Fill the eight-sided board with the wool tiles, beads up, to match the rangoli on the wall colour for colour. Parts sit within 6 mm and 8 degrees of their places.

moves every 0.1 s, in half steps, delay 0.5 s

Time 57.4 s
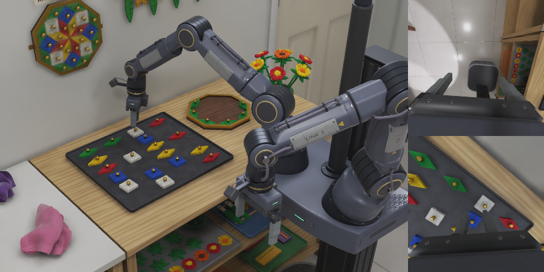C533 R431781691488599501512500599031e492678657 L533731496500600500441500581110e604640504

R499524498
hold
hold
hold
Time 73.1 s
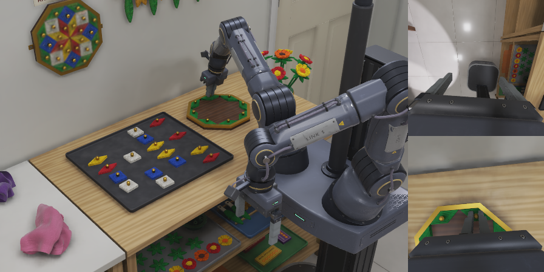C533 R508791767483597519575500566011e528689693 L533731496500600500441500581110e604640504

hold
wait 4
R502494499
R501474497
R496454489
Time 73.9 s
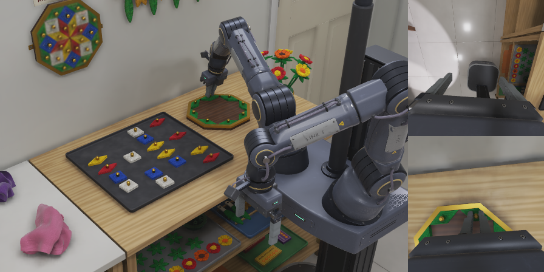C533 R508792767483597519575500566031e528689693 L533731496500600500441500581110e604640504

R480446459500494500500
R462454425497488499500
R446468404496480497500
R442484397495476496500
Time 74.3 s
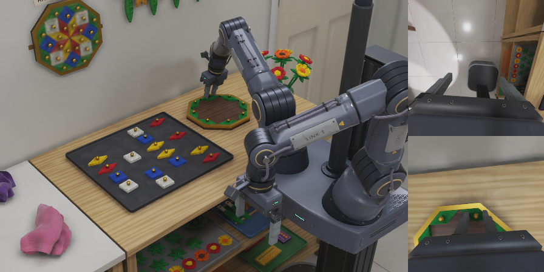C533 R508790767483597519575500566031e528688692 L533731496500600500441500581110e604640504

R439494396494472494500
R438496399494472494500
R435498401496472493500
R433498402497472495500
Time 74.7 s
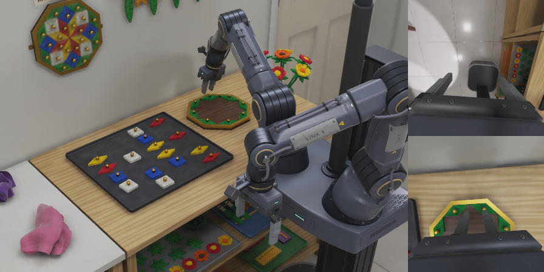C533 R501781754482597517570501572031e525675685 L533731496500600500441500581110e604640504

R431498403497472495500
R432498409496472493500
R428498409496472493500
R425498409497472495500
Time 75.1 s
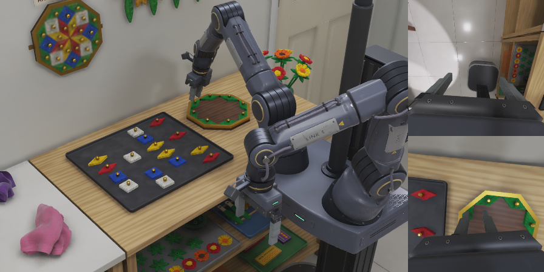C533 R488781734484598510555500584031e519668676 L533731496500600500441500581110e604640504

R425498413497472495500
R425502416497472495500
R421510418499472494500
R425520425499474494500
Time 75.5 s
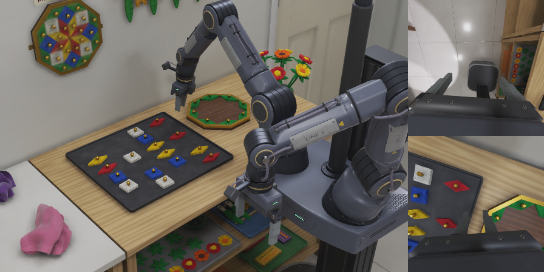C533 R472781714487599505536500593031e512665668 L533731496500600500441500581110e604640504

R443536442499478494500
R461548462500484496500
R483546482499492498500
R496534493
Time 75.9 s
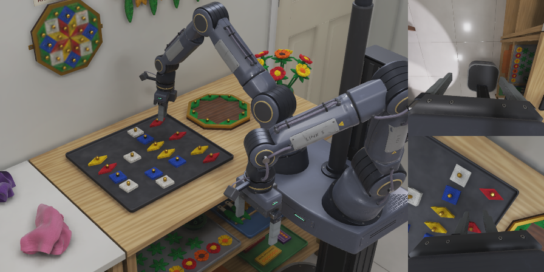C533 R456782697490600502517500599031e504667662 L533731496500600500441500581110e604640504

R503518501
R503504501501500502500
R502498499
hold
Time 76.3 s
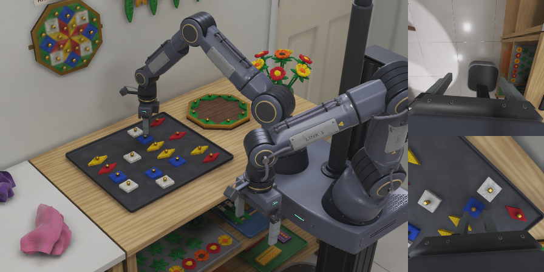C533 R446789688494600500505500600031e496675660 L533731496500600500441500581110e604640504

R503498501500500500477
hold
hold
R502498499
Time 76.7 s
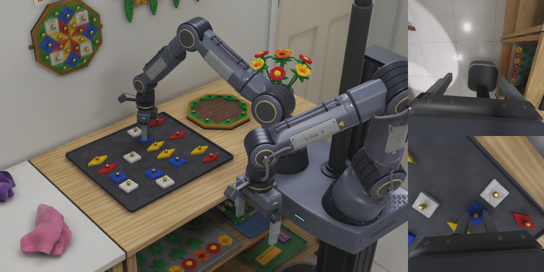C533 R446793688494600500505500600031e495676660 L533731496500600500441500581110e604640504

hold
hold
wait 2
R503494501500500500496
R503474501
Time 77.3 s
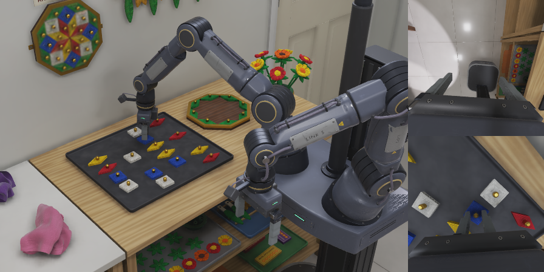C533 R446793688494600500505500600012e495676660 L533731496500600500441500581110e604640504

R505450509
R514434534500506500500
R525434564500514500500
R537450589500524500500
R545472599500532500500
R552488604500536500500
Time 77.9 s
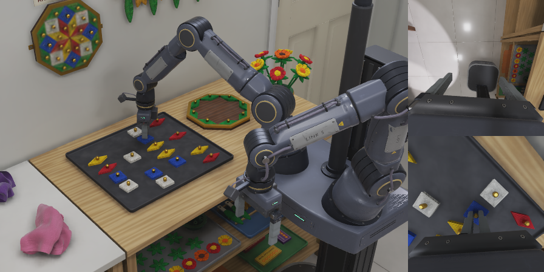C533 R446788689494600500505500600011e497673660 L533731496500600500441500581110e604640504

R558496603500536500500
R563498600501534502500
R567498593501534502500
R574498590500534500500
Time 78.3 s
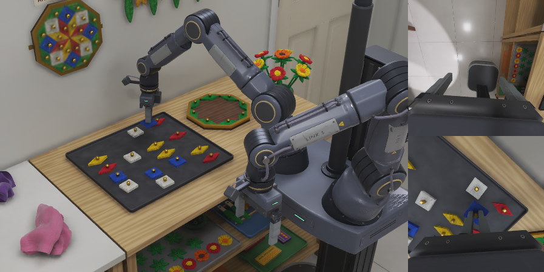C533 R453778705494600501520500598011e502670664 L533731496500600500441500581110e604640504

R579498587502534499500
R583498582502534499500
R590498578500536500500
R594500572500536500500
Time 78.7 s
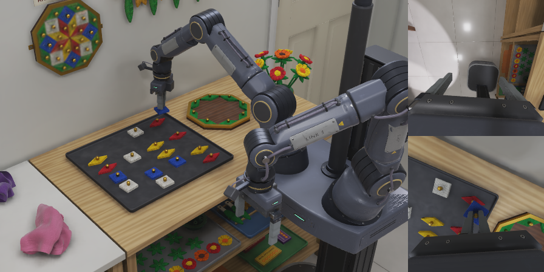C533 R466778725494600502544500590011e507674672 L533731496500600500441500581110e604640504

R594502565500534500500
R588506557500526500500
R575512546500520500500
R549522528
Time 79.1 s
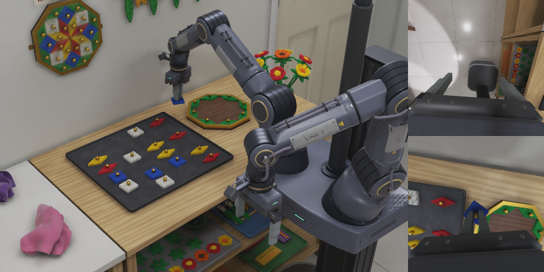C533 R483778743495600504565500576011e512678679 L533731496500600500441500581110e604640504

R527526512502504499500
R509522504
R504514500
R502506499
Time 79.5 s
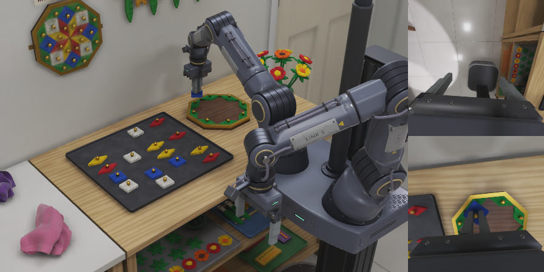C533 R499779753496600504578500563011e519682686 L533731496500600500441500581110e604640504

hold
hold
R500512500
R501524497499500503500
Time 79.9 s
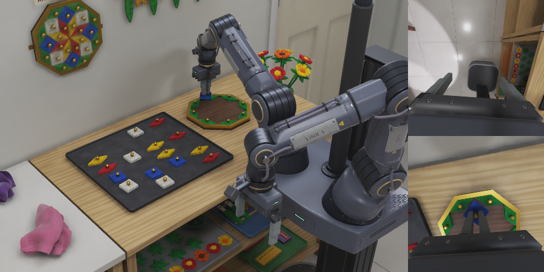C533 R504784756497600505580500560011e520685688 L533731496500600500441500581110e604640504

R501528497
R502520499
R498514501
R497508504
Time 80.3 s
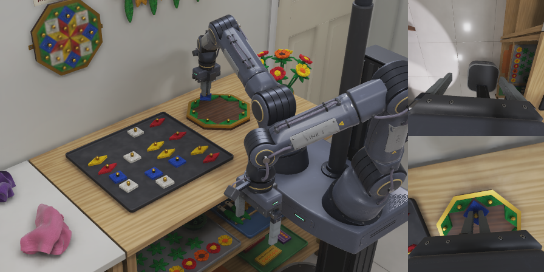C533 R504787756497600505580500560011e520686688 L533731496500600500441500581110e604640504

R499506503
R500506500
R500504500
hold
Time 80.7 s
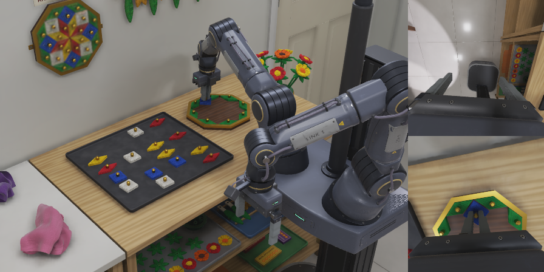C533 R504791756496600505580501560011e520689689 L533731496500600500441500581110e604640504

hold
R500500500500500500520
hold
hold
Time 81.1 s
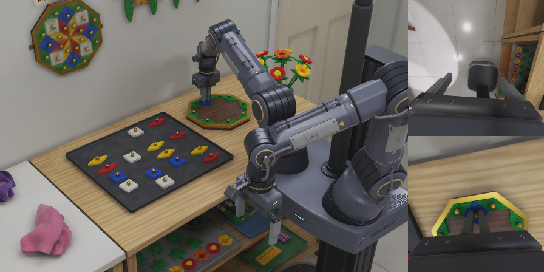C533 R503792756496600505580501560011e519691690 L533731496500600500441500581110e604640504

hold
hold
hold
R501484497
R500462496
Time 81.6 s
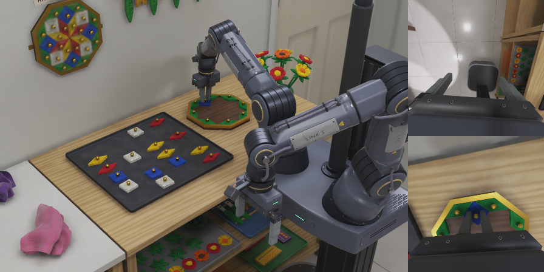C533 R503792757496600504580501560031e519691690 L533731496500600500441500581110e604640504

R482448480500498500500
R456448453500496500500
R435462431500492500500
R422476419500488500500
R419490419500484500500
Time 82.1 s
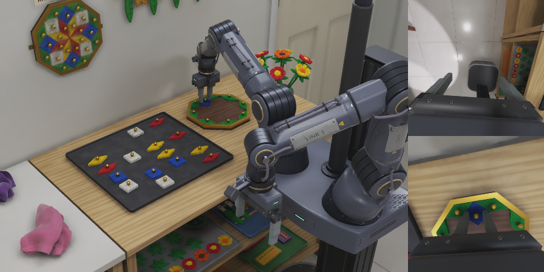C533 R503789756496600505580501560031e519689689 L533731496500600500441500581110e604640504

R414494417500482500500
R416496421500484500500
R417498422499484498500
R412498422498484501500
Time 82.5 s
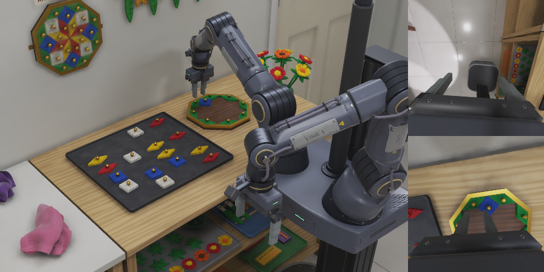C533 R491781744496600505577500564031e514678680 L533731496500600500441500581110e604640504

R412498422498484501500
R412498427500484500500e470506471
R410500426500484500500
R412506430500484500500
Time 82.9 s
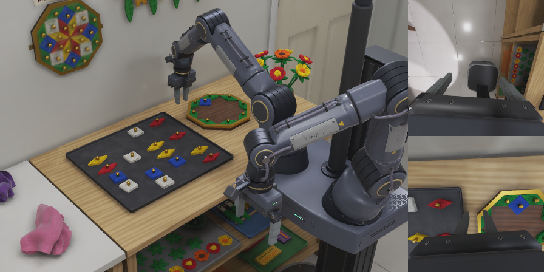C533 R473781728496600504568500573031e507674672 L533731496500600500441500581110e604640504

R410514431500484500500
R421528443500486500500
R447542461498490501500
R470548478498494501500
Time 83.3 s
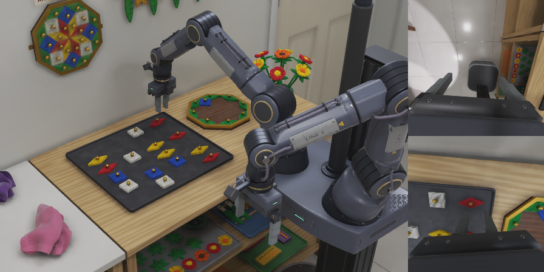C533 R456781715495600503560500580031e500675665 L533731496500600500441500581110e604640504

R488540491501496502500
R499526498
hold
R503500501
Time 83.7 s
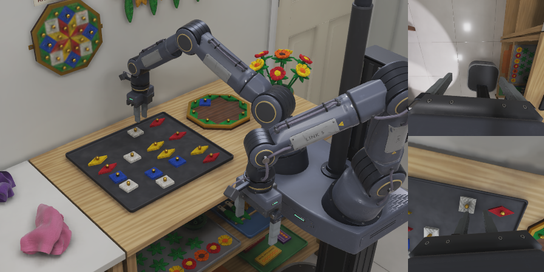C533 R438785702496600503552500585031e492683661 L533731496500600500441500581110e604640504

hold
hold
R502498499500500500477
hold
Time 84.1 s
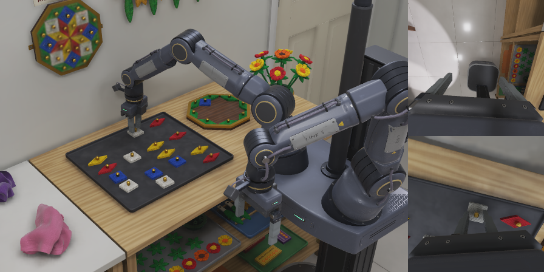C533 R435793700495600503550500587031e489688661 L533731496500600500441500581110e604640504

hold
hold
hold
hold
R504486500500500500496
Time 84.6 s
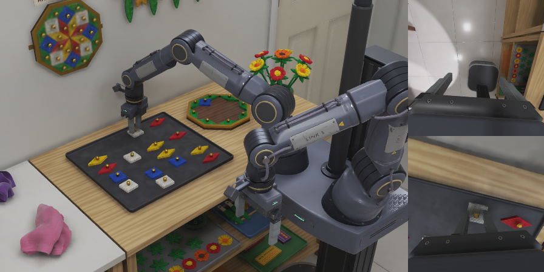C533 R435793700495600503550500587016e489688661 L533731496500600500441500581110e604640504

R505464502
R516442512
R537434530
R561442549
R576458561
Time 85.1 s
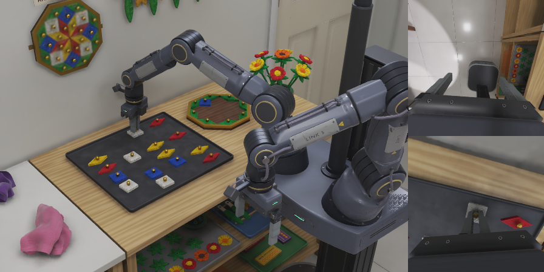C533 R436792700495600503550500587011e490687661 L533731496500600500441500581110e604640504

R585478565
R589492568
R588498566
R592498564
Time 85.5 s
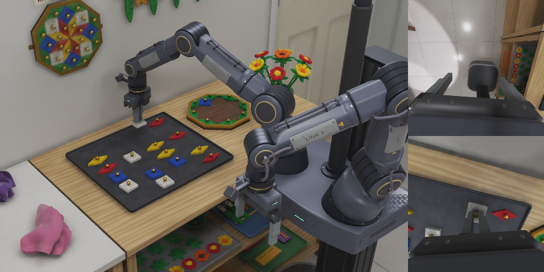C533 R442781706495600503550500587011e495678662 L533731496500600500441500581110e604640504

R593496563
R595498562
R596500559
R598502558
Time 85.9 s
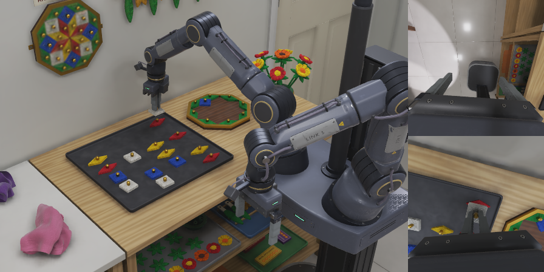C533 R462778721495600503550500587011e504674669 L533731496500600500441500581110e604640504

R590504553
R582508546
R561516533
R536526519
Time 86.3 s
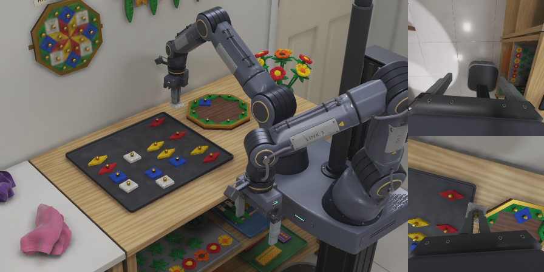C533 R481778733495600503550500587011e512673675 L533731496500600500441500581110e604640504

R515526508
R504518500
R502508499
hold
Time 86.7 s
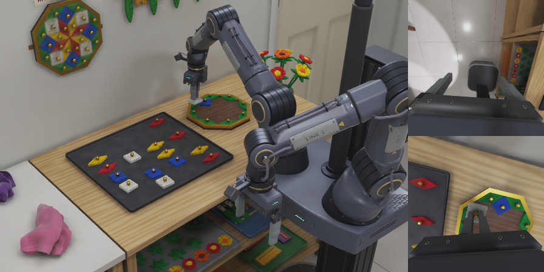C533 R496781741495600502550500587011e519674681 L533731496500600500441500581110e604640504

hold
R502498499
hold
R502506499
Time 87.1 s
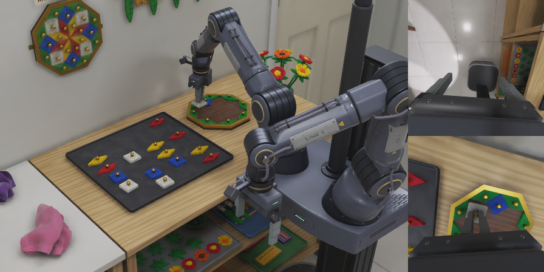C533 R497785742495600503550500587011e519677682 L533731496500600500441500581110e604640504

R500518500499500498500
R499526498
R502524499
R502516499
R497510499
R496508500
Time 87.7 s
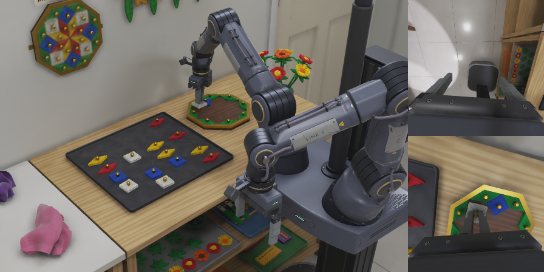C533 R497787742496600502550500587011e518678683 L533731496500600500441500581110e604640504

R500508500
R502504499
hold
hold
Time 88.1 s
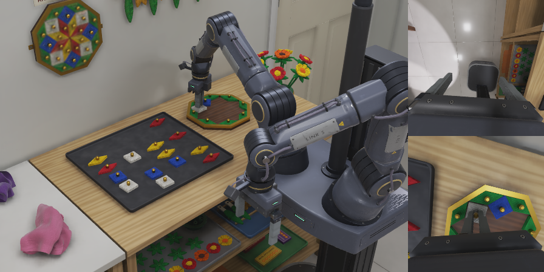C533 R496791742496600502550500587011e518681684 L533731496500600500441500581110e604640504

hold
R502500499
hold
hold
R501500497500500500520
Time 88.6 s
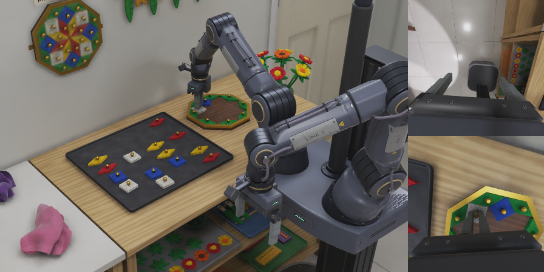C533 R496792742496600502550500587011e517682684 L533731496500600500441500581110e604640504

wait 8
R503498501
R502486499
R500462496
R492448473501498502500
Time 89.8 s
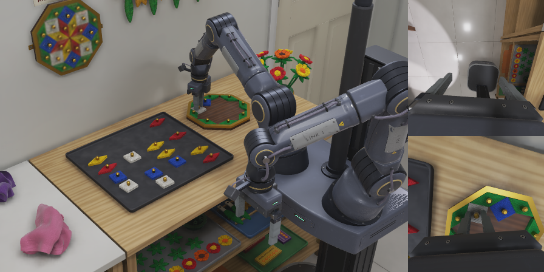C533 R496792742496600502550500587031e517682684 L533731496500600500441500581110e604640504

R480448438500494500500
R469460405500488500500
R465476394500484500500
R463490386498480501500
R465496389498480501500
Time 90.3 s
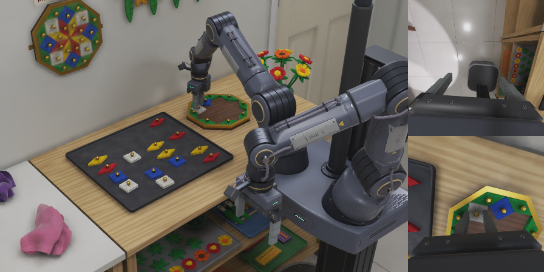C533 R495787740496600503550500587031e518677682 L533731496500600500441500581110e604640504

R465498389500480500500
R465498385500480500500
R465496385500480500500
R464498388500480500500
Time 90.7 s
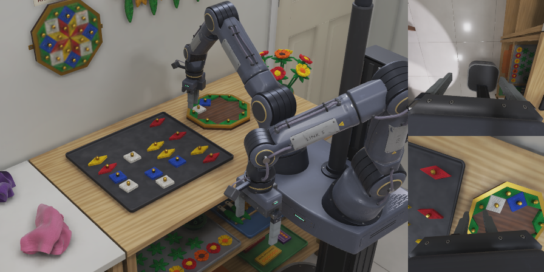C533 R489781722495600502542500591031e516665671 L533731496500600500441500581110e604640504

R465498389498480501500
R464498388497480499500
R463496386499480498500
R464498388500480500500
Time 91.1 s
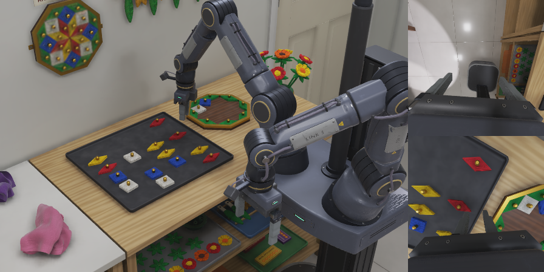C533 R480781696495600502526500596031e513659661 L533731496500600500441500581110e604640504

R463500386498480501500
R466500387498480501500
R465506389500480500500
R465514389500480500500
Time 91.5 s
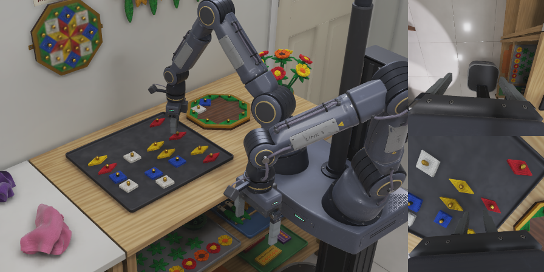C533 R473781676495600500514500599031e510655652 L533731496500600500441500581110e604640504

R471528404500482500500
R480542429498486501500
R489548458498490501500
R494540485
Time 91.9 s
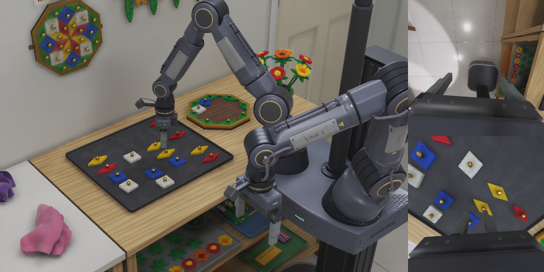C533 R464781650495600500498500600031e505655643 L533731496500600500441500581110e604640504

R500526496
R503512501
hold
hold
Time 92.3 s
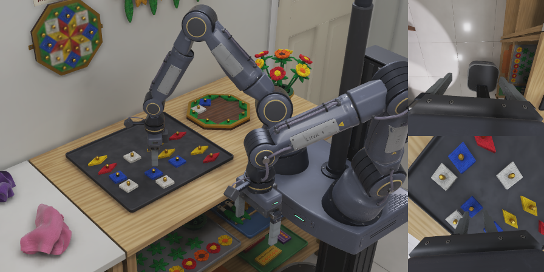C533 R458789635496600499488501599031e496661636 L533731496500600500441500581110e604640504

hold
hold
hold
R503496501
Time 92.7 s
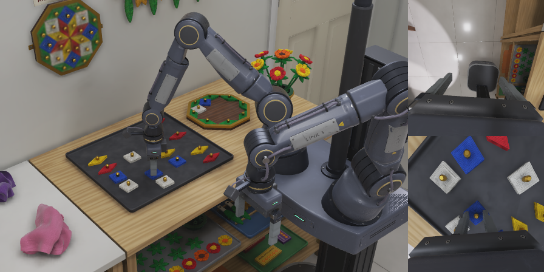C533 R458793634495600499487501599031e494663636 L533731496500600500441500581110e604640504

hold
hold
hold
R503498501500500500477
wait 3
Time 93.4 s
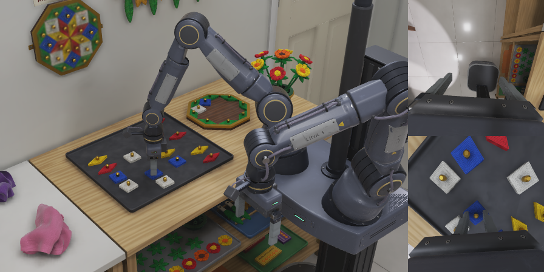C533 R458793635495600499487501599031e494663636 L533731496500600500441500581110e604640504

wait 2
R503486501501500502496
R504464503501500502504
R508442519500504500500
R517432548500508500500
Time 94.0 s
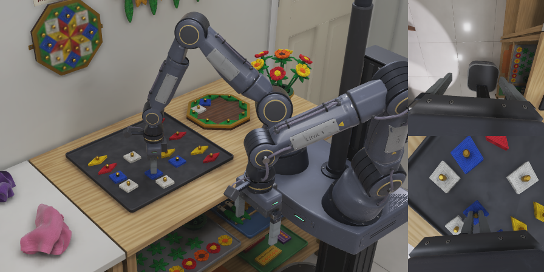C533 R458793635495600499487501599011e494663636 L533731496500600500441500581110e604640504

R529442578500516500500
R538464595500522500500
R543482604500526500500
R545492608500528500500
R544496606502528499500
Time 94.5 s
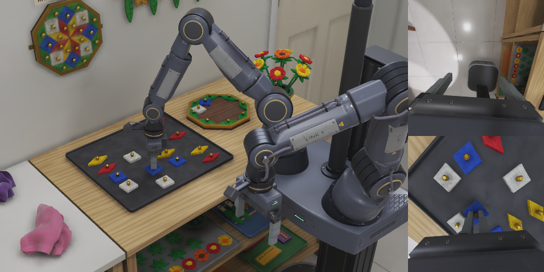C533 R459785637495600499489500599011e501656638 L533731496500600500441500581110e604640504

R547498607502528499500
R549498607500528500500
R551498607501528502500
R550498605503528501500
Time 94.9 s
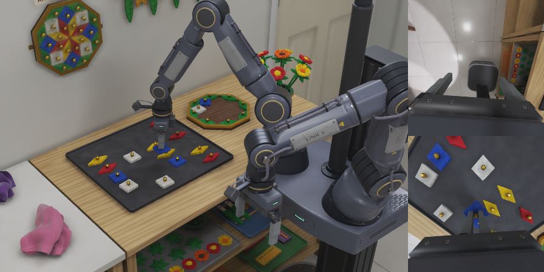C533 R468778660495600500507501600011e510653647 L533731496500600500441500581110e604640504

R552498604502528499500
R552498604500528500500
R552498604500528500500
R555498605501528502500
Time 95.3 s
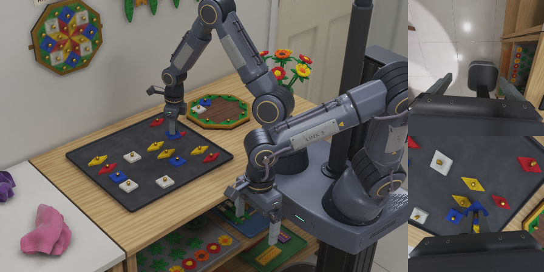C533 R478778682495600501527501596011e514654654 L533731496500600500441500581110e604640504

R554500600503528501500e513526545
R553504594502526499500
R549510585500520500500
R538516561500512500500
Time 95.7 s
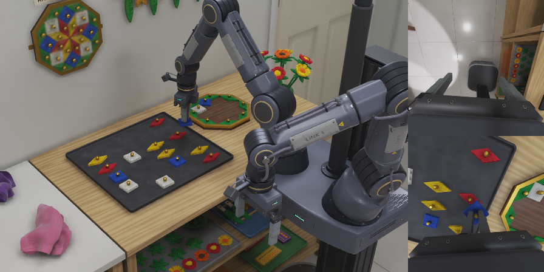C533 R488778703495600502546500589011e516657662 L533731496500600500441500581110e604640504

R525524537
R510524515
R504520503
R502510499
